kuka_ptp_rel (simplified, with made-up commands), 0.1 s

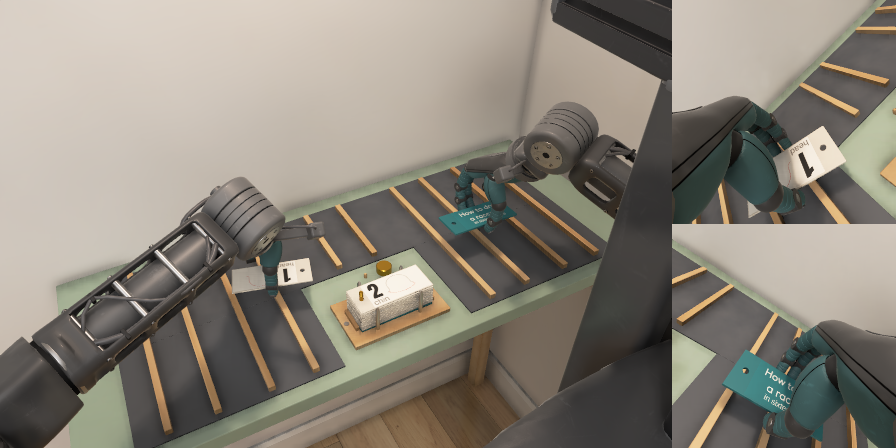R joints 34 35 -28 105 35 -80 28, 600 -216 887, 1 7 -100, 99 12 2, 47, tips 15 15 124, 24 77 126, 7 77 126, -10 42 61. L joints 65 43 -71 105 42 -71 54, 590 135 887, 2 0 -100, -99 15 -2, 48, tips 15 -14 125, 24 -77 126, 6 -77 126, -10 -40 63. Torso joints 365. Base. Camera -22 193 1469, 75 -20 -63, -31 -95 -6

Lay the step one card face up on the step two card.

R: PTP_REL {A1 -0.04, A2 0.04, A3 0.02, A4 0.05, A5 0.02, A6 -0.01, A7 0.00}
R: GRIP(31.9)
L: PTP_REL {A1 0.44, A2 0.40, A3 0.25, A4 -0.40, A5 4.85, A6 2.68, A7 -8.31}
L: GRIP(32.8)
